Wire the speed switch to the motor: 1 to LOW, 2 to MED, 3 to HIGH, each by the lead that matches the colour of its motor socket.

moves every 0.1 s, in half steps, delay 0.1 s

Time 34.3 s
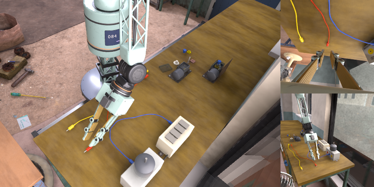C550 R466700350455575451573500432028e495525432

hold
hold
hold
hold
R500514500500502500500
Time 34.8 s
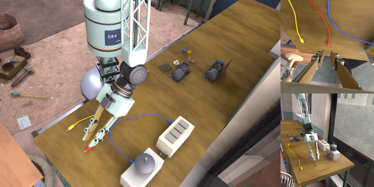C550 R466701350454574452572500431028e496527431

R500530500
R499548498
R498554501
R498546501
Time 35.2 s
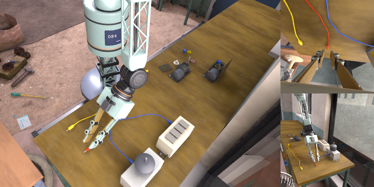C550 R466706350453574452571500430028e497532428

R500530500
R500512500
hold
hold
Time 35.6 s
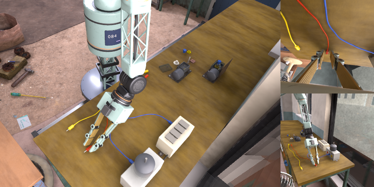C550 R466713350453574452571500430028e497538424

R500500500500500500472
hold
hold
hold
